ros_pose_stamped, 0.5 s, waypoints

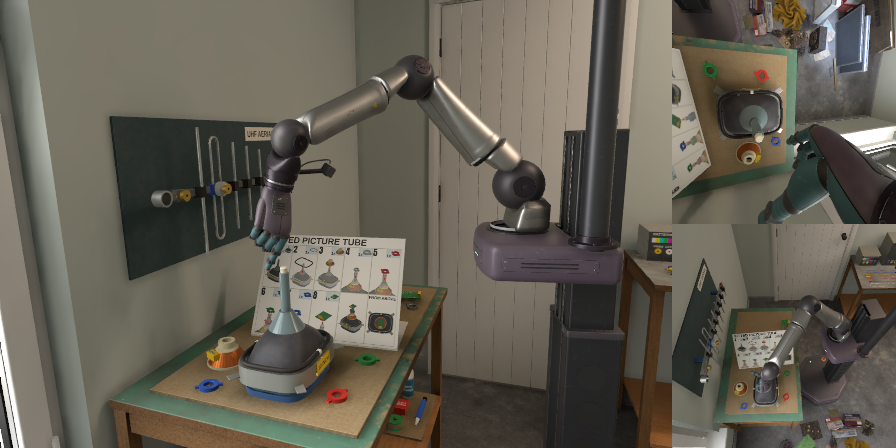R 609 220 337, 60 -47 -64, -30 61 -73, 70, tips 15 -11 123, 15 104 124, 6 44 74, -10 40 66, -21 39 60. Base. Camera 243 1130 552, 22 -96 -18, -98 -22 -3
pose: {position: {x: 0.6094, y: 0.2198, z: 0.3373}, orientation: {x: -0.273, y: 0.865, z: -0.347, w: 0.240}}
gripper: {position: 0.0704}
thumb: {thumb_x: 0.0153, thumb_y: -0.0112, thumb_z: 0.1233}
index: {index_x: 0.0150, index_y: 0.1043, index_z: 0.1242}
middle: {middle_x: 0.0065, middle_y: 0.0439, middle_z: 0.0742}
ring: {ring_x: -0.0097, ring_y: 0.0404, ring_z: 0.0657}
little: {little_x: -0.0211, little_y: 0.0386, little_z: 0.0598}
base: {forward: 0.0000, left: 0.0000, turn_left: 0.000}

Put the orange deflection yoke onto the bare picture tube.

pose: {position: {x: 0.7270, y: 0.1714, z: 0.3296}, orientation: {x: -0.075, y: 0.931, z: -0.293, w: 0.205}}
gripper: {position: 0.0700}
thumb: {thumb_x: 0.0153, thumb_y: -0.0113, thumb_z: 0.1236}
index: {index_x: 0.0150, index_y: 0.1052, index_z: 0.1241}
middle: {middle_x: 0.0065, middle_y: 0.0440, middle_z: 0.0743}
ring: {ring_x: -0.0097, ring_y: 0.0404, ring_z: 0.0656}
little: {little_x: -0.0208, little_y: 0.0387, little_z: 0.0598}
base: {forward: -0.0002, left: -0.0001, turn_left: 0.000}
